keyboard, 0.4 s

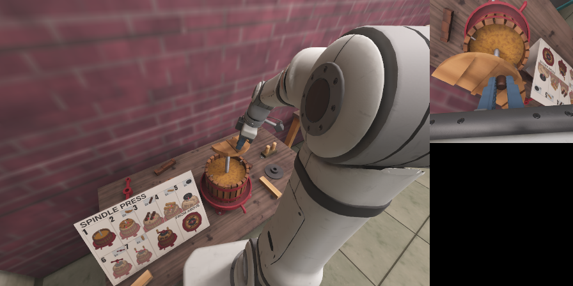R 97 449 465, -24 97 8, -26 1 -96, 15. Base. Camera 833, 0 69 73, 100 0 0

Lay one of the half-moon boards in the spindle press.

> d1 f56 s50 x15
